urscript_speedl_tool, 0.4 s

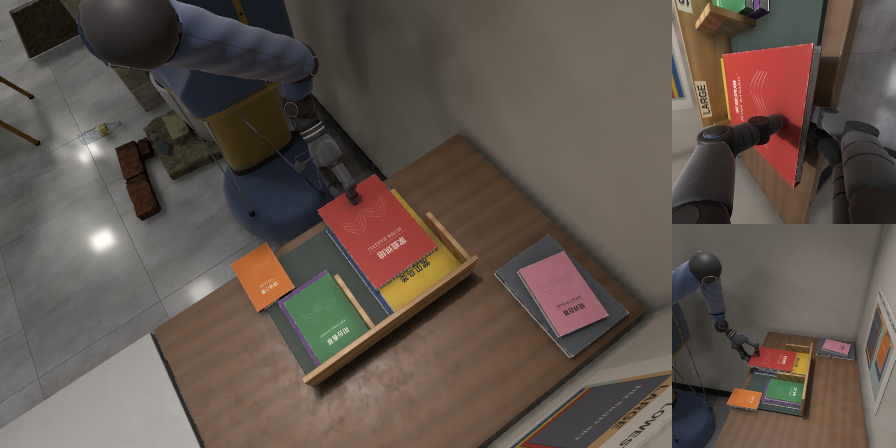R -59 927 512, 42 67 -61, -37 74 56, 22, tips 0 -13 171, 15 32 180, -15 32 180. Base. Camera 992, -9 90 43, 99 10 0

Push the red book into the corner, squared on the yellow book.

speedl(in_tool([0.000, 0.000, 0.000, 0.00, 0.00, 0.00]), a=5)
rq_move(162)
set_thumb([0.000, -0.024, 0.004])
set_index([0.000, -0.005, -0.001])
set_middle([0.000, 0.000, 0.000])
set_base([0.000, 0.000, 0.000])
